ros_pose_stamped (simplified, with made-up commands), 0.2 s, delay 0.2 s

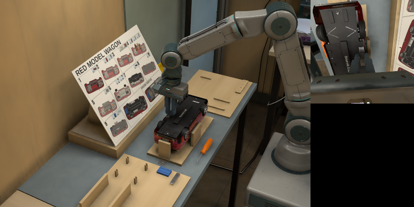R 497 135 116, 1 0 -100, 100 0 1, 12. Camera -48 1219 983, 40 -72 -57, -88 -48 -2
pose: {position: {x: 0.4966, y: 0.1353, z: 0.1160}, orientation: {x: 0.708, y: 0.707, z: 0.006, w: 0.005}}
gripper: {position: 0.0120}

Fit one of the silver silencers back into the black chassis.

pose: {position: {x: 0.4949, y: 0.1355, z: 0.1054}, orientation: {x: 0.708, y: 0.707, z: 0.004, w: 0.002}}
gripper: {position: 0.0000}
